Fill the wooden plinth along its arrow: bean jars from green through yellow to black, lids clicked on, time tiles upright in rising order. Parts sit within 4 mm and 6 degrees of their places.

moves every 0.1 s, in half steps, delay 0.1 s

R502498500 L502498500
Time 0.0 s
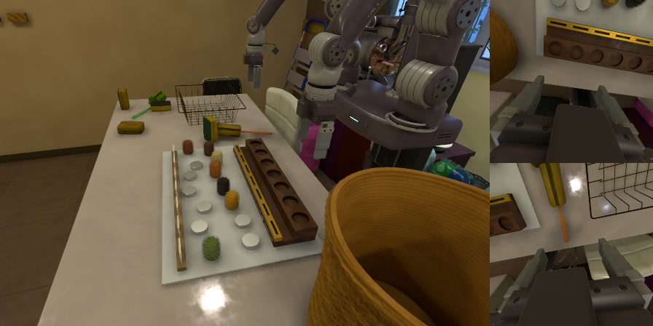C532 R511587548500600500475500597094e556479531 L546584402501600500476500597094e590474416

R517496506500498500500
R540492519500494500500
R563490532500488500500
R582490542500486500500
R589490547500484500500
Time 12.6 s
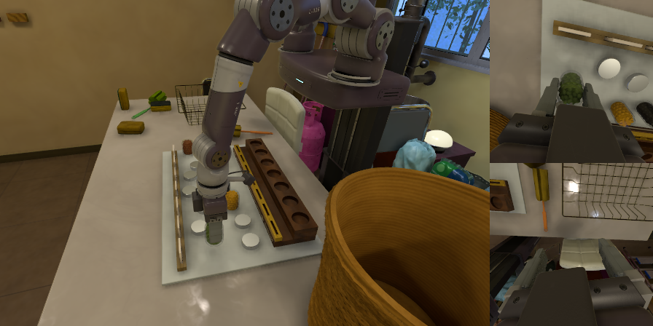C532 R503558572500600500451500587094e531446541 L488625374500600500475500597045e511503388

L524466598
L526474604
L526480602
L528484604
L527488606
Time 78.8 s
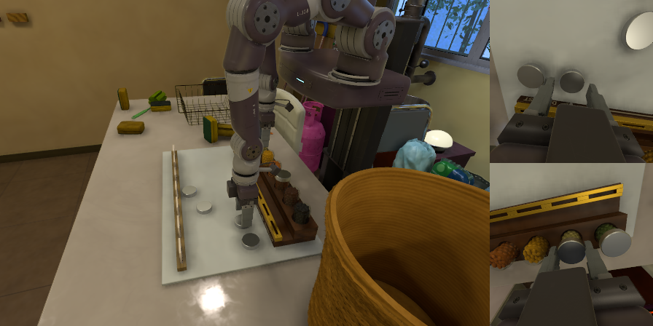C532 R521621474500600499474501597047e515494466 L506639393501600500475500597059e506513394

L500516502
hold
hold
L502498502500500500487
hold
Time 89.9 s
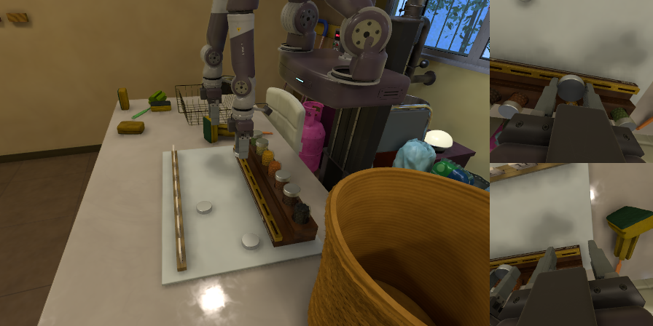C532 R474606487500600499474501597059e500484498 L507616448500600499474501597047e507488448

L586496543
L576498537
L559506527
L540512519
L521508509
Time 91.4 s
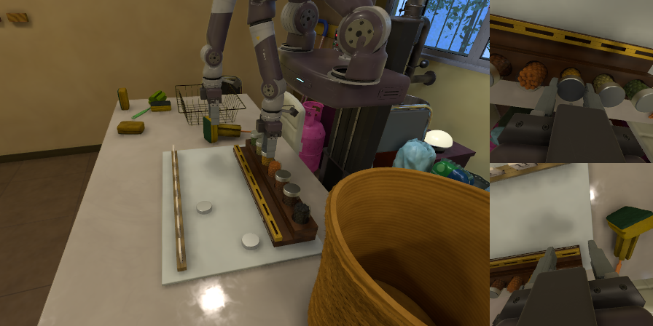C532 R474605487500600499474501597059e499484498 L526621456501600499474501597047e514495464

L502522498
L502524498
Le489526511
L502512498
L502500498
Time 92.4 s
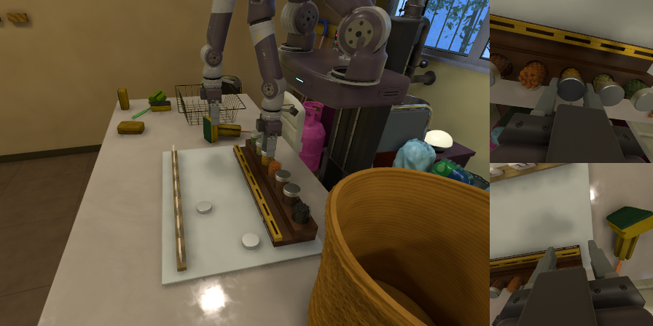C532 R474605487500600499474501597059e500484499 L526620456501600499474501597047e514494464

hold
L502502498
L502506498500500500512
hold
hold
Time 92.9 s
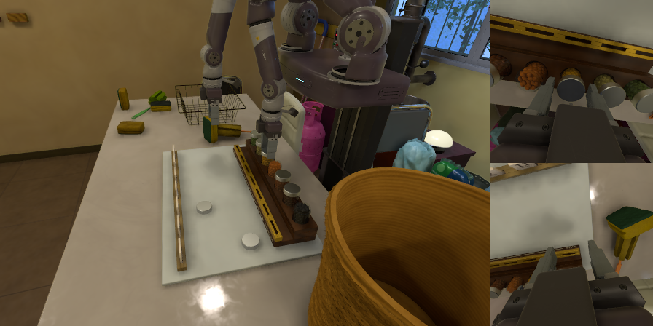C532 R474605487500600499474501597059e499484498 L526621456501600499475501597059e513495464

hold
L502496500
L502476496
L499456488
L495460455
L489474420
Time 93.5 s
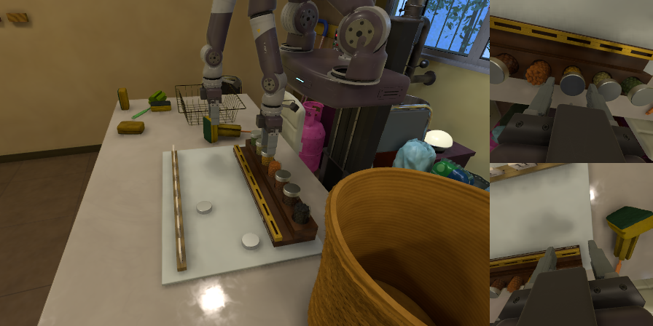C532 R474605487500600499474501597059e499484498 L525615454501600500475501597059e514490462

L486486400
L484494397
L484500397
L486502398
L486504400
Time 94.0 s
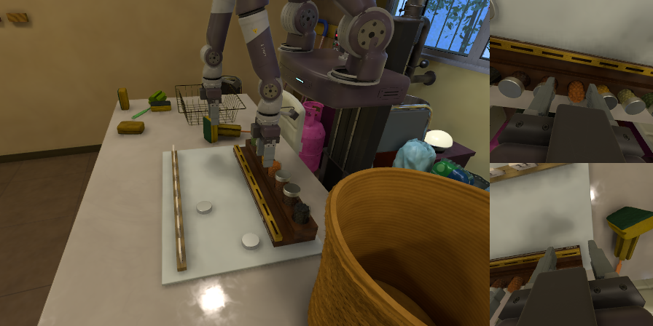C532 R474606487500600499474501597059e500484499 L520613425501600501475499597059e507486424

L486506400
L484510401
L484514401
L484520401
L485526406
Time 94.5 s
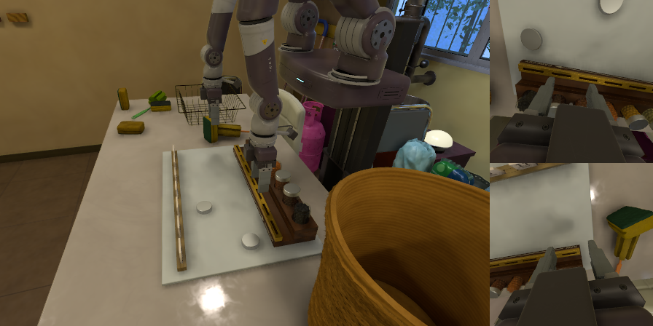C532 R474605487500600499474501597059e500484499 L515616399501600501475499597059e512489397

L485534408
L484542412
L489554428
L492564447
L494560467
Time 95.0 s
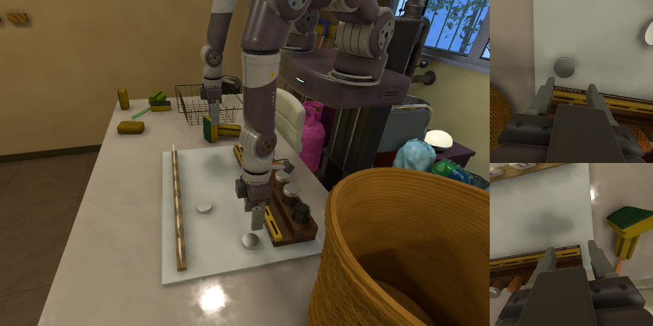C532 R475605487500600499474501597059e500484499 L511628378501600501475499597059e516499383

L498548486
L500526498
L502506502
hold
hold
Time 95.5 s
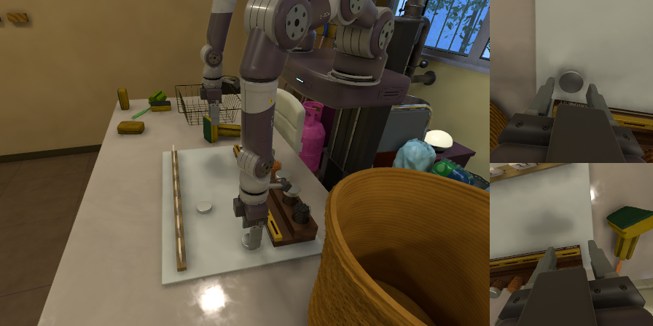C532 R475605487500600499474501597059e500484498 L511637375501600500475500597059e516509379

L502518502
L500534500
L500528500
L502514502
L502504502
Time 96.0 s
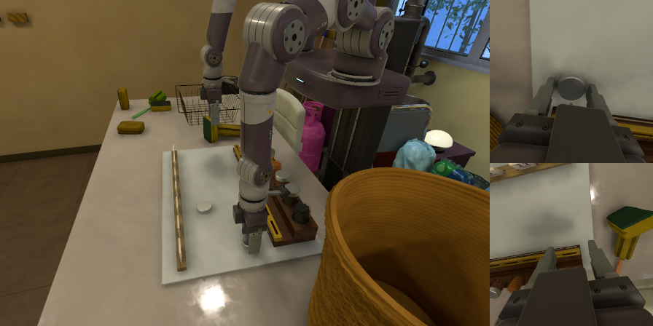C532 R474605486500600500474500597059e500484499 L511643375501600500474500597059e515515379

L502500502
hold
L502498502500500500487
hold
hold
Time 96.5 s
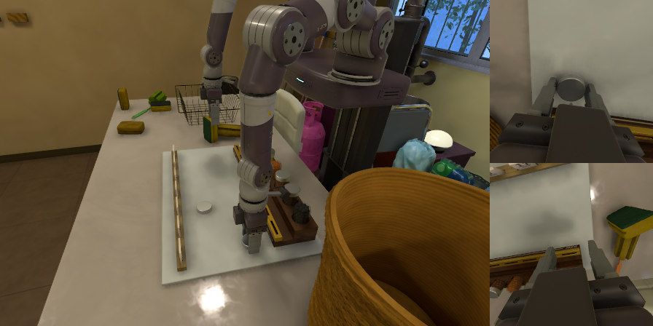C532 R475605487500600499474500597059e500484499 L511643375501600500475500597048e515516379

hold
L502494502500500500490
L504470502500500500490
L508444503500500502490
L517424508
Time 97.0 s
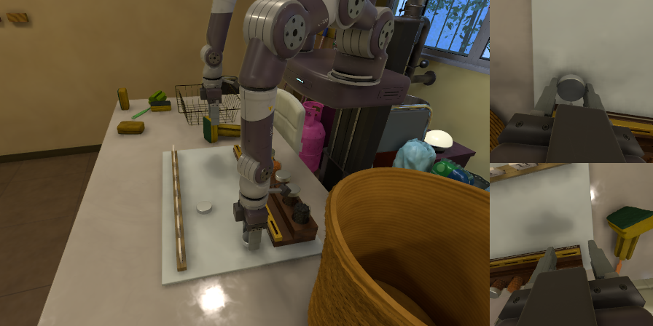C532 R474606486500600500474500597059e500484498 L511637375500600500475500597047e516509379

L529414514
L546416518
L564428524
L579446530500500498500
L589464531
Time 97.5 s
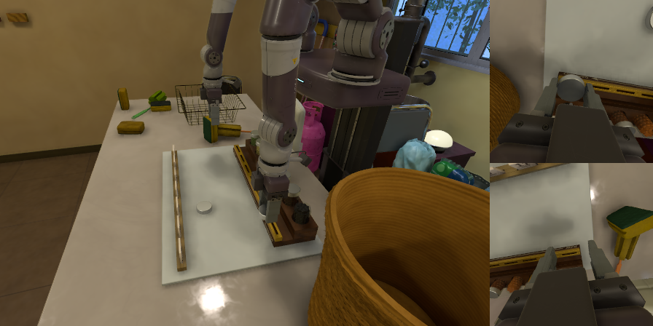C532 R475605487500600499474501597059e499484498 L525617380500600500475500597047e525489379

L589484531
L583496532
L562508524
L540514517
L521510509
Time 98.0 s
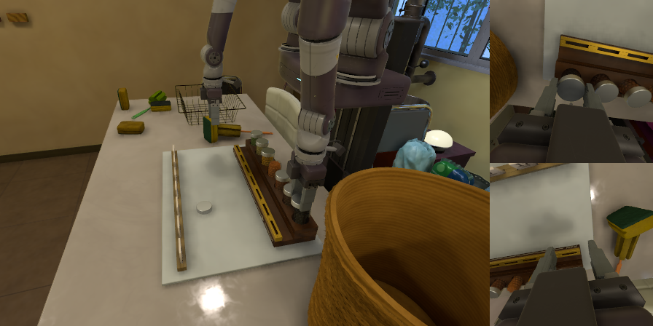C532 R475605487500600499474501597059e499484499 L543616386500600501475499597047e534489375

hold
L502498502
hold
hold
hold
L502504502
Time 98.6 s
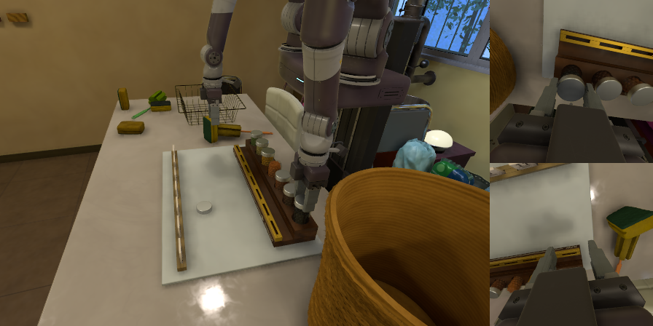C532 R475605487500600499474500597059e499484498 L544617387500600500475500597047e535491373

L502510502
L502512502
L502514502
L502518502
L502520502
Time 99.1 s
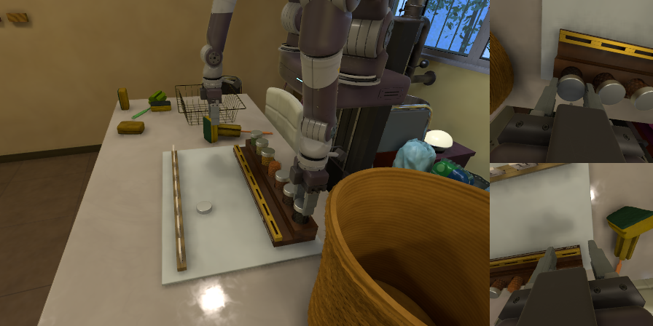C532 R475605487500600499474500597059e499484498 L544621387500600500475500597047e534496372

L504518502
L502522502
L502524502
L502522502
L502510502
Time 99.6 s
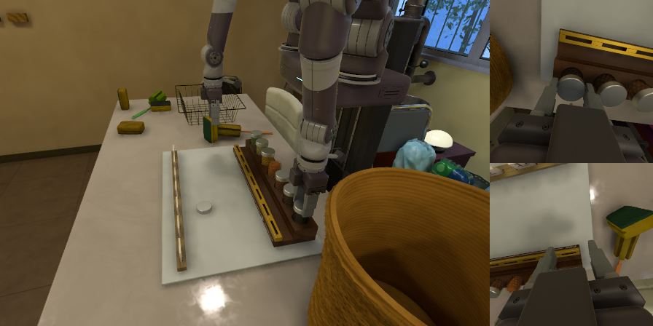C532 R475606487500600499474501597059e499484498 L544621387500600501475500597047e534496372

L502498502
L502494502
L503492504
L503492504
hold
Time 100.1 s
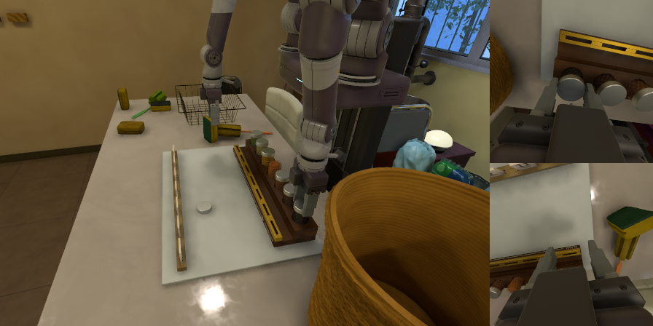C532 R474605486500600500474500597059e500484499 L544620387500600501475500597047e534495372

Le493500487
hold
hold
hold
hold
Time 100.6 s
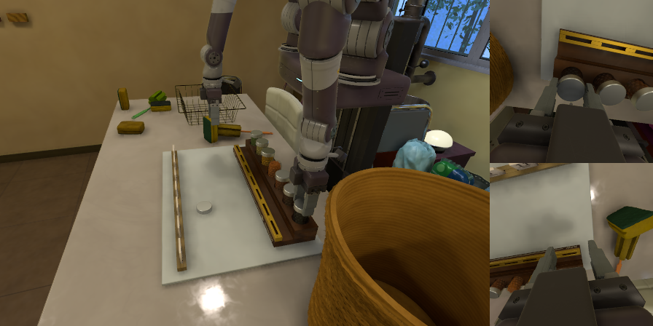C532 R474605486500600500474500597059e499484498 L544620387500600501475499597047e534495372

L502500502
L502504502500500500511
L502504502
hold
hold
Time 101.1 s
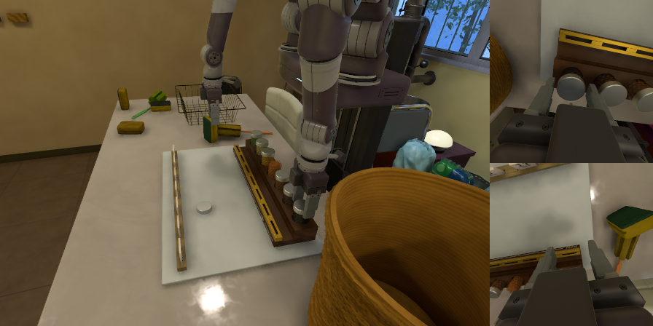C532 R474605487500600500474500597059e499484498 L544621387500600501475499597058e534496371

L500494502
L496474503
L487456507
L458458515
L426472525
L408486529
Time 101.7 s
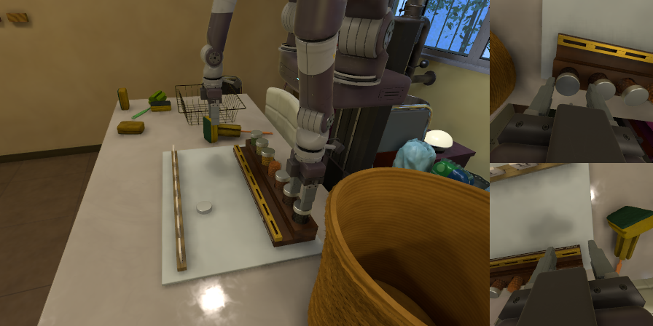C532 R475605486500600500474500597059e499484498 L538613389500600500475500597058e526487381

L402496530
L402504530
L406506529
L408508527
L406514529
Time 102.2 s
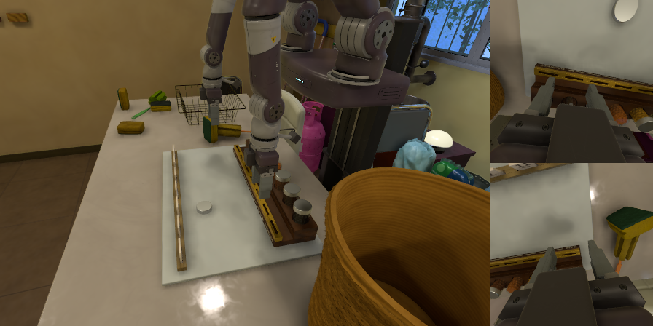C532 R474605487500600499474500597059e500484498 L511614396501600500475500597058e511487399

L404520529
L406524527
L408534525
L414544526
L433556522
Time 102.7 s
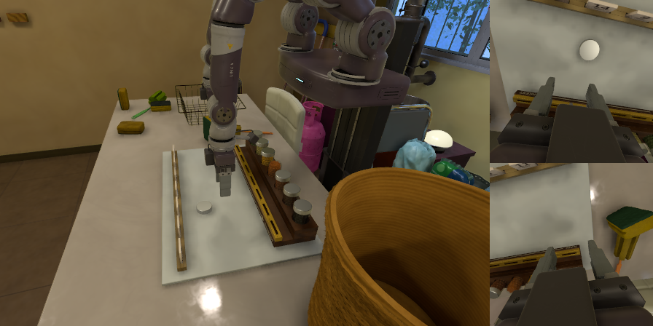C532 R474605487500600499474500597059e500484498 L486621403502600500475501597058e501498409

L449564518
L469560510
L485548504
L496528502
hold
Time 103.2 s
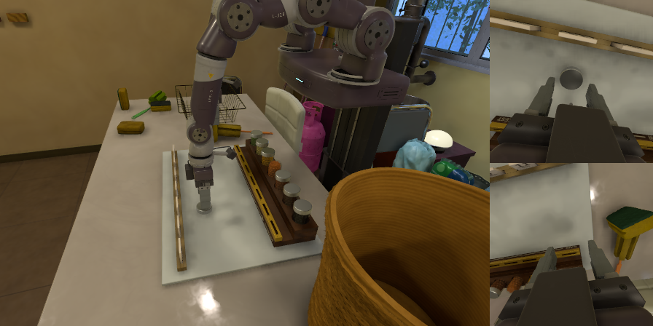C532 R474606487500600499474501597059e500484499 L475636407501600500475500597058e497513412

hold
hold
L502516500
L502534500
L502528500
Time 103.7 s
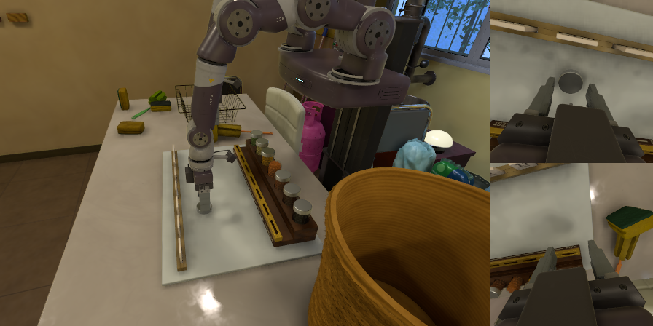C532 R475605487500600499474501597059e500484499 L476640407501600500475500597058e497517412

L502514500
L502506500
hold
hold
L502498500500500500487
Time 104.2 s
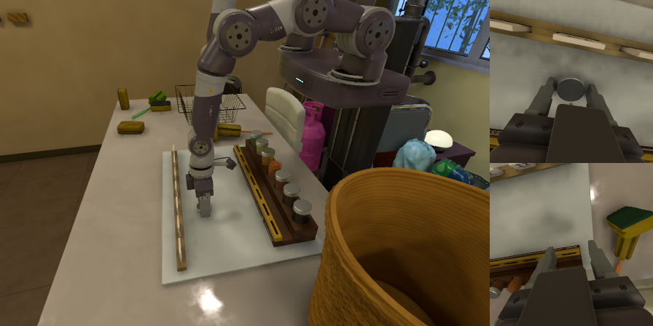C532 R474605487500600499474501597059e500484499 L476643406501600500475500597058e497519411

hold
hold
hold
R500500496 L502492500500500500490
R487506474 L504468502500500500490
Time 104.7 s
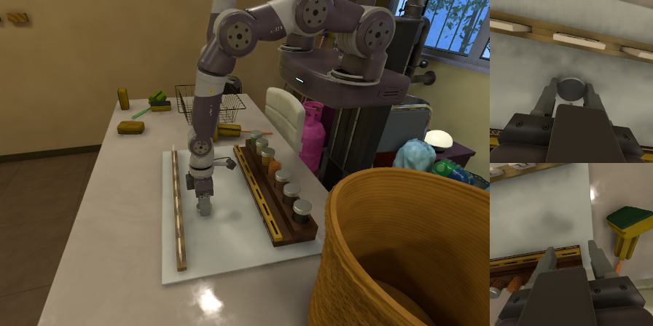C532 R474606487500600499474501597059e500484498 L475643406501600500475500597048e497519411

R472512448 L509444505500500500490
R458518428 L523424513
R450524415 L540414523
R449528409 L558420535
R449530409 L571434545
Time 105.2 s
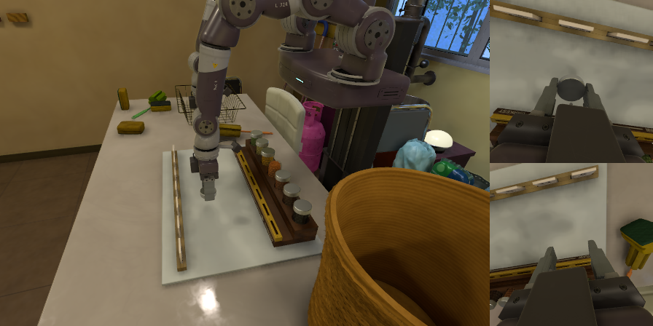C532 R465610472500600500474500597059e495492490 L480627409500600500474500597047e499502413

R449532409 L581450550
R448534411 L588464553
R452540416 L592476553
R457544424 L592482555e509482545
R468544446 L592488557e504494551
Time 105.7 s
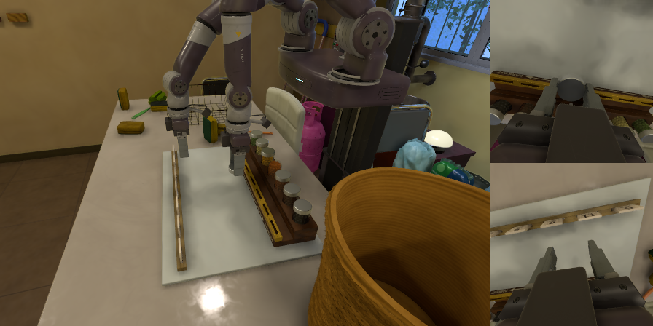C532 R450621445501600500474500597059e489519475 L504614423500600500474501597047e505486425

R480538469 L594494558
R492522487 L590502555
L583506550
L564514538
L541520525
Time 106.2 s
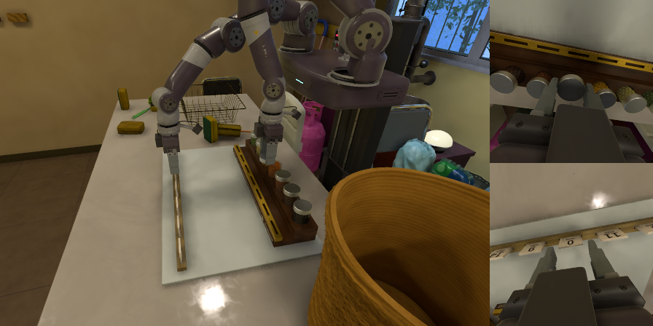C532 R446628439500600499474501597059e489528473 L527614437501600499475501597047e507491443

L521514513
L506504503
hold
hold
L504504502
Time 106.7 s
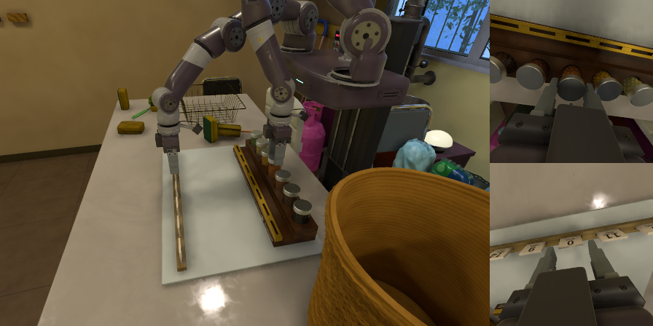C532 R446628439500600499474501597059e489528474 L530617439501600500475500597047e507494445

L504510502
L502514502
L502516500
L502518500
L502518502
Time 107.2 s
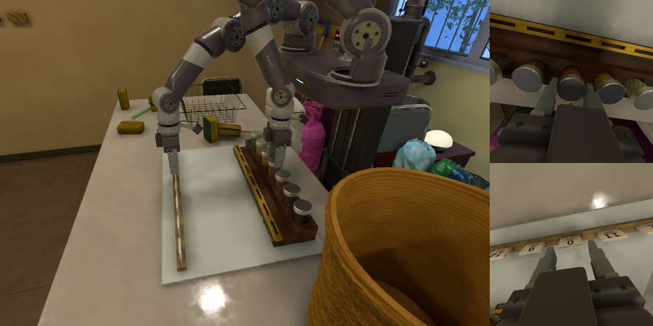C532 R446628439500600499474501597059e489528474 L531621439501600500475500597047e506498446

L502518502
L502522500
L502524500
L502522500
L502512500
